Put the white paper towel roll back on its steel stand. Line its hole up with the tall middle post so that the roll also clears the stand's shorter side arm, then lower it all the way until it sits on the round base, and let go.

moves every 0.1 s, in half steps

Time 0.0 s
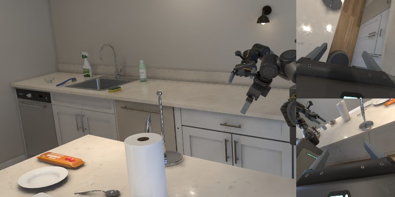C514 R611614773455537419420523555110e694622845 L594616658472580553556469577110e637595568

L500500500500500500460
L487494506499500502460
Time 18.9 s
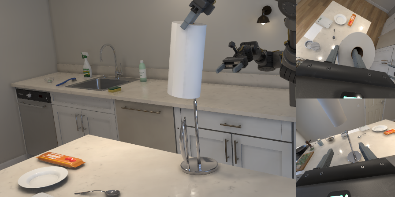C514 R583591722439521424423508564080e659602821 L532529629440575526539500592043e624512597

R448536415496508514500 L553492614502512501500
R446532416498508515500 L549502609501512498500
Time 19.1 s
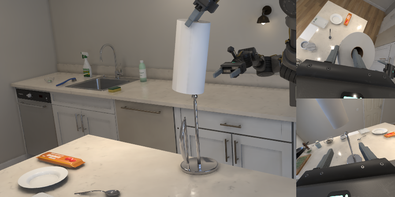C514 R578595714436517425424505565080e654608813 L537528640440575528543500590043e626511598

R446528421498508515500 L540512597501510498500
R451524428497506512500 L532518584
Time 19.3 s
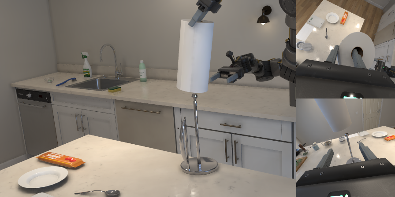C514 R571598704433512427426501567080e650612806 L542529652442575530546500589043e626511598

R457516444497504508500 L524520567e478506500
R468510461 L518516550e477506499
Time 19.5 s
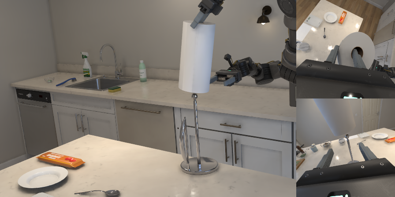C514 R568600699432510427427500568080e648615799 L544531657442575530546500589043e624511599

R483504482 L509508527
R494500494
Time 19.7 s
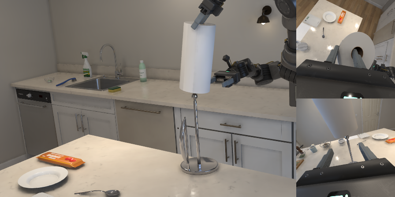C514 R566600697432510427427500568080e646615796 L545532660442575531546500589043e622511599

L503498502
hold
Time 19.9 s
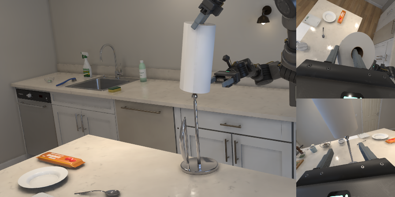C514 R566600697432510427427500568080e646615796 L545532660442576531547500589043e622511599

hold
hold
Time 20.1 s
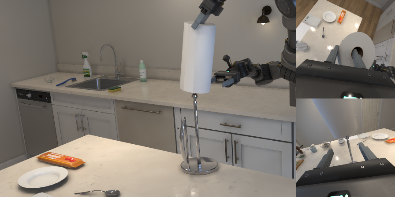C514 R566600697432510427427500568080e646615796 L545532660442575531547500589043e622511599

L499510502502502501500
L496522502
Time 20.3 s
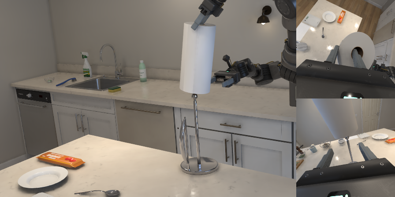C514 R566600697432510427427500568080e646615796 L545534660442575531547500588043e622512598

L497530501
L498532499500500500500
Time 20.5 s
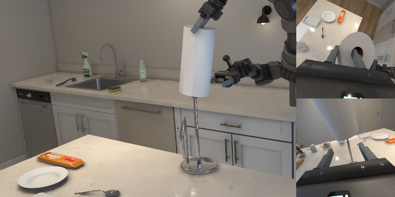C514 R566600697432510427427500568080e646615796 L544537660442575531547500588043e621514596

L496532502499500497500
L494536506
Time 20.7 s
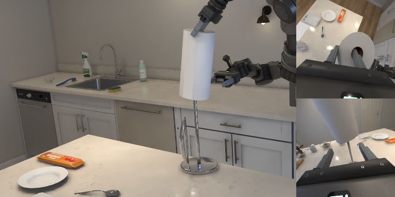C514 R566600696432510427427500568080e646615796 L544540660443576531547500588043e619515595

L484544511497500493500
L473556513495500490500
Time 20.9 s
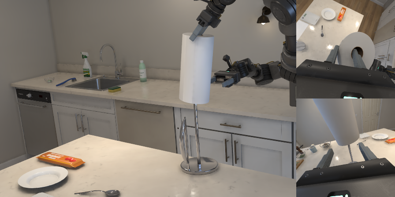C514 R566600697432510427427500568080e646615796 L542545662444577530547500588043e617516595

L463570517494502484500
R497500501 L462578519492504483500
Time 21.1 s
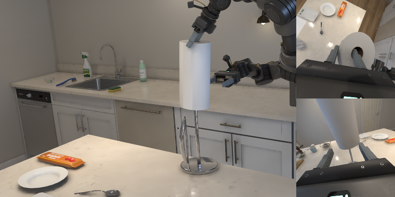C514 R566600697432510427427500568080e646615796 L538552663449581528548499588043e612516597

R491500492 L470586517494506487500
R483498482 L485588509496506491500
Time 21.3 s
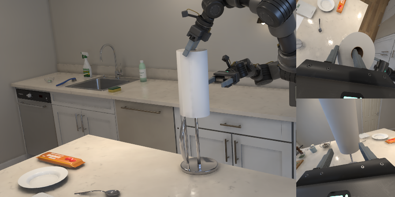C514 R564600696432510427427500568080e646615796 L535561665453584527549500587043e607517599

R476498471 L495592504500508496500
R471496463 L500592500501510498500
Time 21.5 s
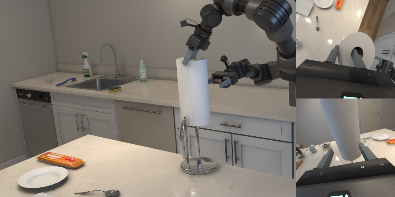C514 R562600693432510427427500568080e644614793 L534571665455585528552499586043e603522597

R464500460503502499500 L500594500500510500500
R461500461 L499592502500510500500
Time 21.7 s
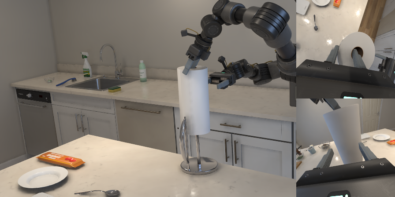C514 R558600689432511428427500569080e642613788 L534580665455584530555500584043e599527594

R465500466 L501590503501508498500
R470502469 L501584503501506498500
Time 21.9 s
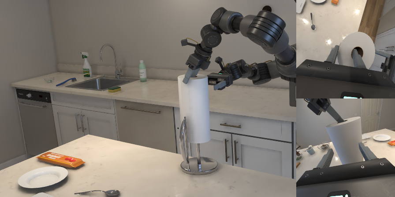C514 R555600686432511428427500569080e640611784 L534587665456585531556499583043e596533591

R477502473 L502568501
R482502477 L503552502
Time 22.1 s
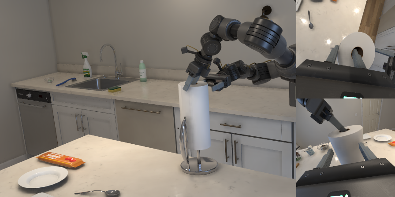C514 R552600683432511428427500569080e638610780 L534596666457585531558499582043e593538590

R484500480 L503528502
R484500480 L505510503
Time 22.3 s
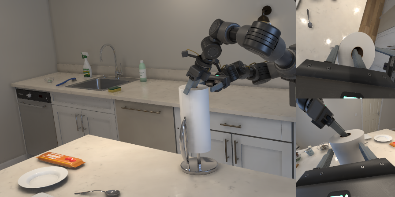C514 R550601680432511428427500569080e638610778 L534599666457585531557499582043e591541589

R487500487 L505498503
R492498490 L506498506500500500510
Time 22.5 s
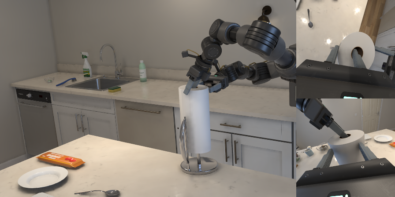C514 R549601680431511428428499569080e637609776 L534599666456585531557499582043e592540590

L507498507500502500506
hold
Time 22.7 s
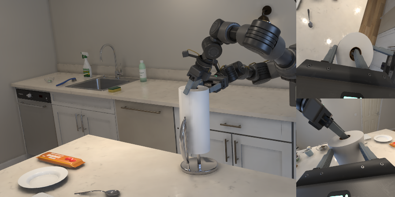C514 R548601679431511428428500569080e637609775 L534599666456585530556500583051e591540590

hold
L504498505504504498500
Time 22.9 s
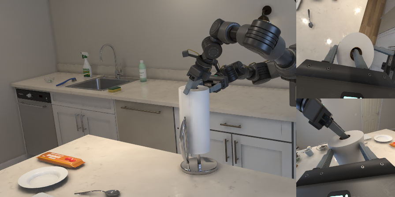C514 R549601679431511428428500569081e637609775 L534599666456585530557500582051e592540590

L504496505511504493500
L504494505520502487500
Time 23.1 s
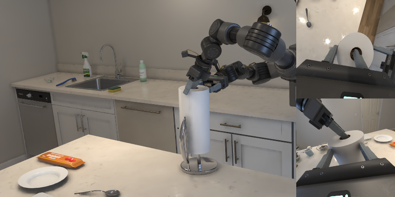C514 R549601680431511428428500569081e637609775 L534598666458584534557495582051e591542589

R499500494 L503494502526502481500
R499504494 L503496502530502479500
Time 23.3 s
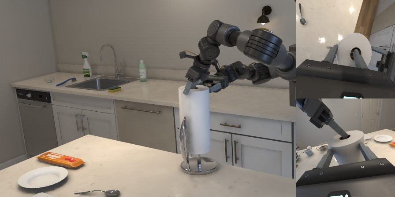C514 R549601679431511428428500569082e637609775 L534598666464584541557485581051e591547586

R498508496 L503500502531502477500e489582472
R498512496 L503504502534500476500
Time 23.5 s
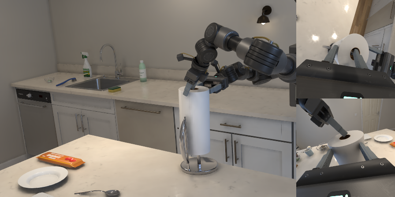C514 R549602679431511428428500569082e637609775 L534598665470581550555472579051e591555583

R498516496 L502510504534502476500
R498520496 L502514504534502476500
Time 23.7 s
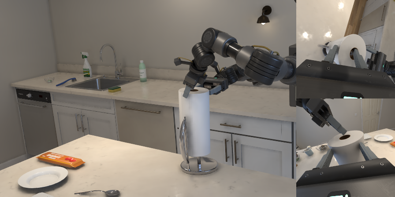C514 R548604679431511428428500569082e637610775 L534599665476577559553460575051e590562581

R499528494 L503520502532502475500
R500534496 L503526502532502475500
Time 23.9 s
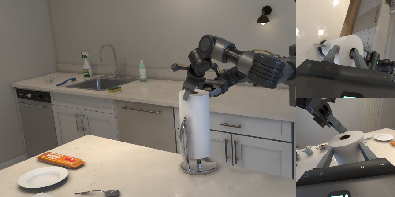C514 R548607679432511428427500569081e638612775 L533602665482572566549448570051e592565579

R499538494 L503532502534502476500
R499540494 L502534501533500478500
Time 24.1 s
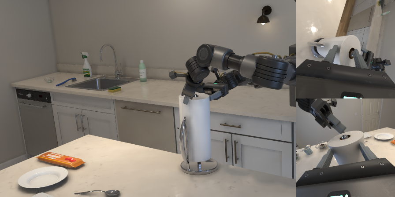C514 R548610679432511428427500569081e638614775 L533605664487566574545438564051e594567577

R499542494 L503534499530500479500
R499538494 L503532499529502480500
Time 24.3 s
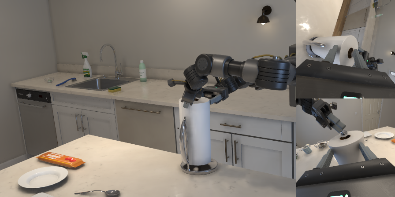C514 R548615679431511428428500569081e639616775 L533608664491560580540429558050e596568575

R499532494 L504530500524502484500
R500524493 L503524502517502487500
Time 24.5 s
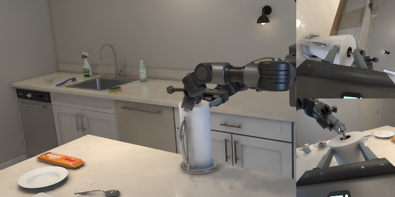C514 R548617679431511428428500569081e640618774 L532611663493554584537423552050e597569575

R502522494 L504520505510500492500
R500520493 L504516505
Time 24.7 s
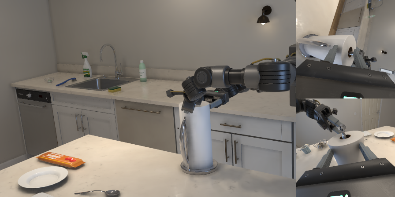C514 R548619680431510428428500569081e640619774 L532613663494552585536422551050e597570575

R500516493 L504510505
hold
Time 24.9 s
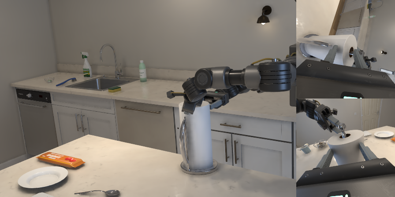C514 R548619680431510428428499569081e640620774 L533613663494552585535422551050e597570575

hold
hold
R505504503501500498500 L498498499
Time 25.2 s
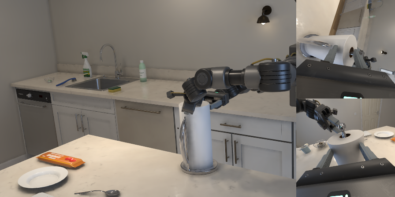C514 R548619680431510428428499569081e641620774 L532614663494553585535422551050e597570575

R512500515500500500519 L492492490500502500500
R523492527500500500500 L492478483496500502500
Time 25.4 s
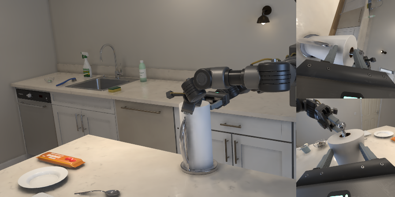C514 R549620680431510429428499570080e641621775 L532613662494552585536422551049e597570575

R534488540500500500530 L498464480492500505500
R547482549 L510448485486500510500
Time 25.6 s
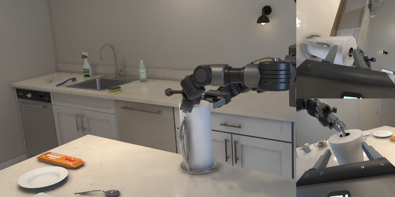C514 R552619684431510429428499570104e643622780 L531610660493554584537423553049e598569574

R556478554 L517442492480500516513
R557474555 L519452503477500518500
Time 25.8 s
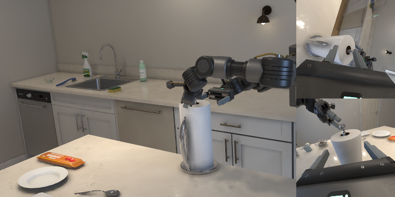C514 R557617689430510429428499570110e645622787 L532604659490559580541429557049e599566574

R549474553e528504560 L519472512475500517500e497482505
R538476541 L518484521472502518500
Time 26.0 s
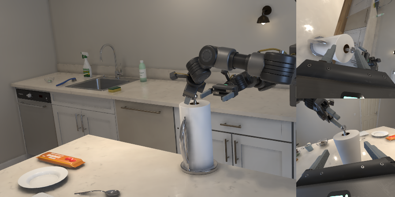C514 R563614694430510429428499570110e648622793 L534601660487565575545436563062e600563575

R528482530 L518484523471502520500
R517488518 L521484523470502521500
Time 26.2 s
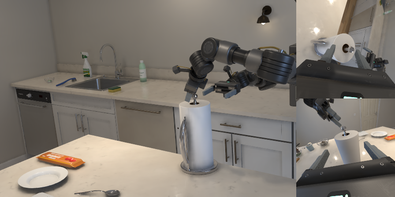C514 R565613697430510429428499570110e650622797 L536600662484569570548444567062e598562576

R510494511 L524482522470500521500
L524482522470500521500
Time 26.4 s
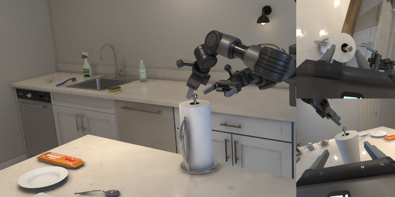C514 R567612699431510429428499570110e650622798 L538598664477576561553457573062e596560577

L521484523470500521500
L518490521470502521500
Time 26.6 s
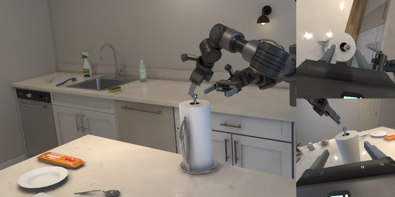C514 R567611699431510429428499570110e650622798 L540596666471580552555469578062e594556580

L514494519471502520500
R502498501 L511498516472502518500
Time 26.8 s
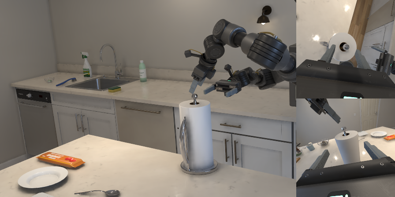C514 R567612699431510429428499570110e650622798 L542596668466583544557481580062e594548583

L508502514475502517500
L504510512481502514500
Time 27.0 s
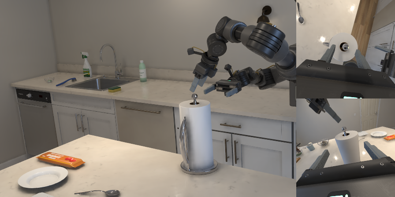C514 R567611699431510429428499570110e650622798 L543596669461585536559493581062e594540588

L501514510487502509500
L498512506494500506500
